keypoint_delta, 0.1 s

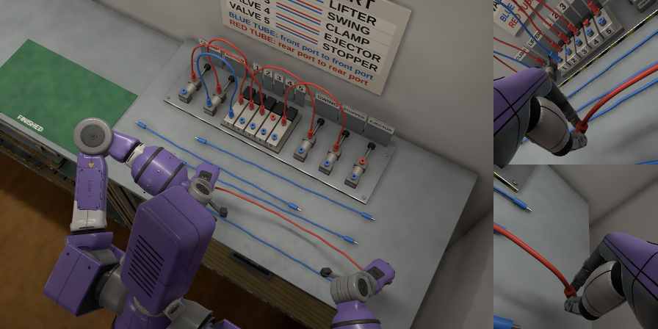R 305 1390 319, 19 97 -12, 72 -6 69, 1, tips 14 35 125, 16 59 126, 7 45 63, -10 43 56. L -156 1389 607, -18 98 12, -31 6 -95, 1, tips 14 -36 124, 16 -59 126, 6 -45 63, -10 -42 56. Base. Camera 1482, -3 90 44, 100 3 0

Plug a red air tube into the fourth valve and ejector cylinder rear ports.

R518481506473505532467506525t503513496i502488496r500500500 L492481520540506491537507482t503487496i502512496m500500500r500500500 B500500500
